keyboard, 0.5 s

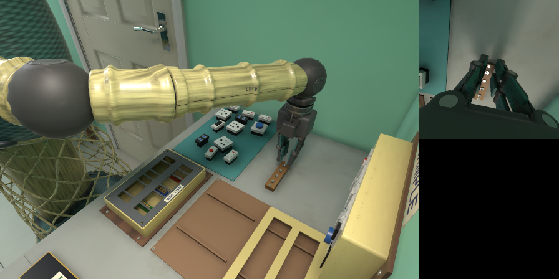R 201 492 519, 0 100 0, 80 0 -60, 17. Camera 1321, -2 64 77, 100 4 0

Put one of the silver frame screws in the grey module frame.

> d2 f9 w1
